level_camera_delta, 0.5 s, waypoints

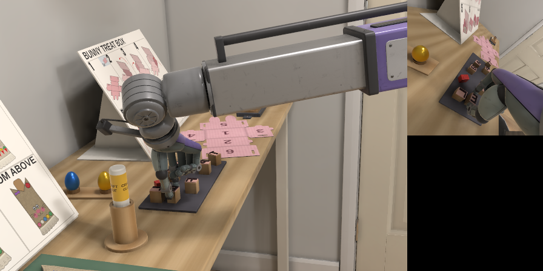R -82 385 853, 0 100 -1, 33 1 94, 4, tips 15 30 121, 16 65 122, 6 35 84, -9 31 75, -17 31 67. Base. Camera 418, -2 31 95, 100 6 0

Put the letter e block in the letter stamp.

R505452515500500499496t501510497i502487497m500497492r500498493l502499493 B500500500
